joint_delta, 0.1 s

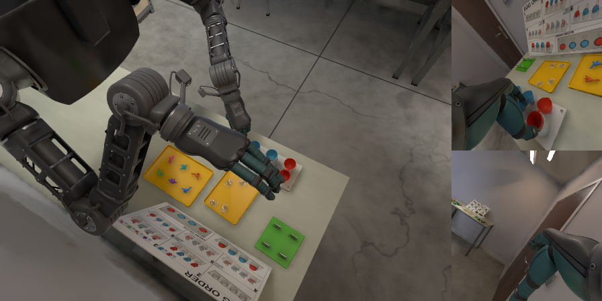R joints 48 13 -26 121 3 -98 30, 587 -119 521, 50 1 -87, 87 0 50, 96, tips 15 -12 123, 21 106 124, 4 106 125, -13 107 122. L joints 1 47 -39 125 21 -57 25, 385 141 97, -1 -1 -100, -86 50 0, 31, tips 15 -15 125, 15 -78 126, 7 -44 74, -10 -40 66. Torso joints 470. Base. Camera 684 -288 995, -29 35 -89, 84 53 -7

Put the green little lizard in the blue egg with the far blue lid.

Rt500500500 L505505504515510486500499t500501500i500500500m500500500r500500500 B500500500
